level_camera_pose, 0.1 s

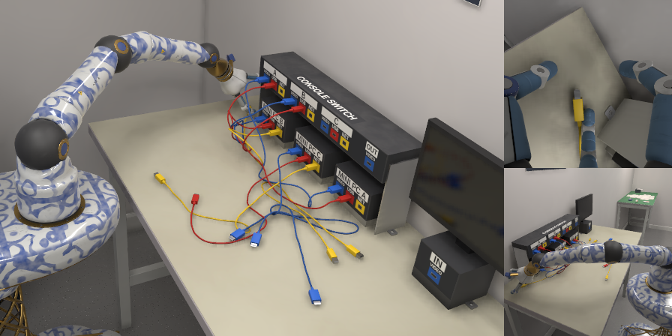R 58 873 1796, 57 72 40, 75 -26 -60, 80, tips 0 -48 147, 42 24 147, -41 25 147. Base. Camera 909, 4 53 84, 100 -7 0
R515718699557572540575474440080t500500500i500500500m500500500 B500500500

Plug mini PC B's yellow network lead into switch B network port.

R511718699556572541576474440080m499499500
